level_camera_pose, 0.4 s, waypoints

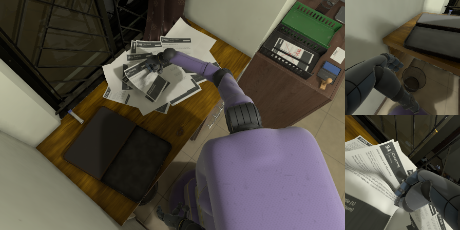R -56 1044 733, -1 100 0, -86 -1 52, 0, tips 17 25 106, 26 40 106, 7 40 106. L 55 1102 8, 8 81 59, 94 -25 23, 83, tips 17 11 104, 26 -92 107, 7 -92 107. Camera 1124, 5 92 40, 100 -6 0
R486761433499600500414499552000t500500500i500500500m500500500 L514776252508581559594475523083t500500500i500500500m500500500

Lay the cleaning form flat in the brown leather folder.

R479748418499600500404499527000t500508498i500496498m500498499
